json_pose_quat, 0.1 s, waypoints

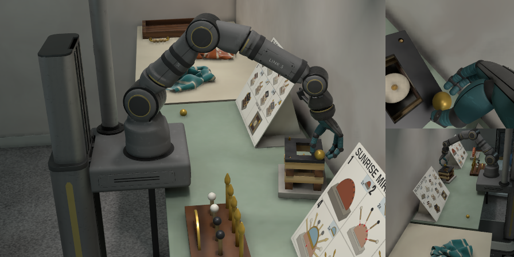R 538 -122 138, -35 -2 -94, 94 1 -35, 37, tips 13 14 105, 18 64 105, 4 64 105. Base. Camera 100 -1430 836, 6 91 -42, 100 -8 -3
{"arm": {"position": [0.538, -0.122, 0.138], "rotation": [0.119, -0.689, -0.702, 0.132], "gripper": 0.037, "thumb": [0.013, 0.014, 0.105], "index": [0.018, 0.064, 0.105], "middle": [0.004, 0.064, 0.105]}, "base": [0.000, 0.000, 0.000]}

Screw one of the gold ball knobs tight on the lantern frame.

{"arm": {"position": [0.539, -0.123, 0.138], "rotation": [0.118, -0.681, -0.710, 0.134], "index": [0.018, 0.063, 0.105]}, "base": [0.001, 0.000, 0.000]}
